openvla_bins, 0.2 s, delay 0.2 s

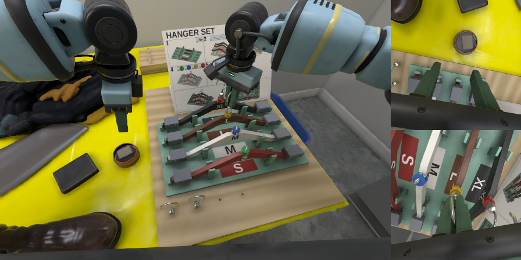R 104 -82 516, 0 62 78, -73 -54 43, 4. L -173 -28 416, -22 64 74, -23 -77 60, 48. Base. Head -2 52. Camera 536, 0 -61 -79

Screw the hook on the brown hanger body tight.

128 128 128 128 182 197 0 128 128 128 128 128 128 112 128 128 128 128 128
